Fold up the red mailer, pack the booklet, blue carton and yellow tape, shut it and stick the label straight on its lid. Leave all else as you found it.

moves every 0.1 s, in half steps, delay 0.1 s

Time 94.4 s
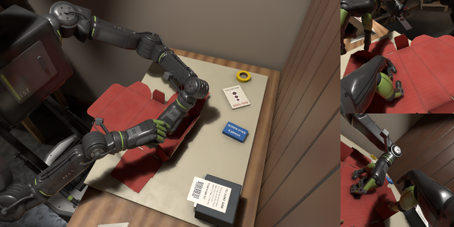C555 R486698365560579513568441543037t515510625i515581625m506543572r490540564l478540558e379700312 L480723393464591522555501584013t517473606i517433608m506457575r490460566l478461560e471685461

R447518448496496526500t500492499i500506496m500500503r500500503l501499502
R441530441496500530500t501497493i501498483 L497520503
R439530440496502532500t501502485l500500503 Lt498503503
R438530438497502534500t501507484i500500492
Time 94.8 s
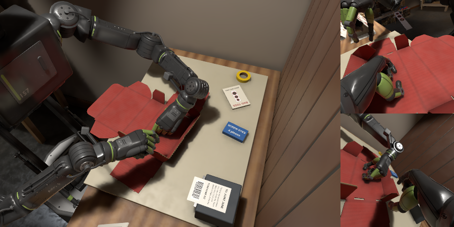C555 R475701356546588514574453548037t515509623i515580618m506543573r490540565l479539559e372692300 L480723393464591522555501584013t517473606i517433608m506457575r490460566l478461560e471685461

R440532439496502532500t499501491i500500497
R446540444497502530500t499502498i501496498
R452548451498500525500t500510500i502488495m500500498r500500497l500500498 Lt497503503
R466556464498500517500t500504498i500498500m500501500r500500499l500500499
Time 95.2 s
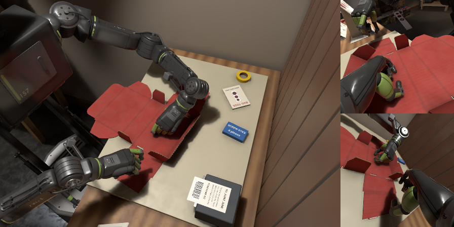C555 R461708343525596511584472547030t516515609i516576607m506543574r490540566l479539560e363687293 L480723393465591522555501584013t518473606i517433608m506457575r490460566l478461560e471685461

R482556478t500499497i499504501m500500501r500500501
R494534491i499507502l501500501
Rr500500501
Rt500499500 Li498496502
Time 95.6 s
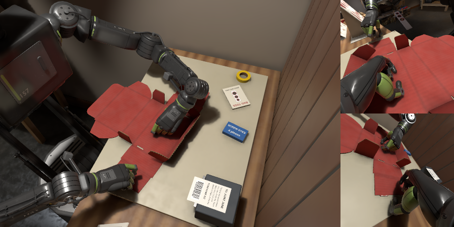C555 R456719337518598511585479547027t516518607i516576607m506544574r490540566l478539559e357688292 L480723393465591523555501584013t518473606i517433608m506457575r490460566l478461560e471685461

Lt497503503
hold
hold
R502500501 Lt497504503
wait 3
R500500500
R500504500
R500508500 Lt496504502
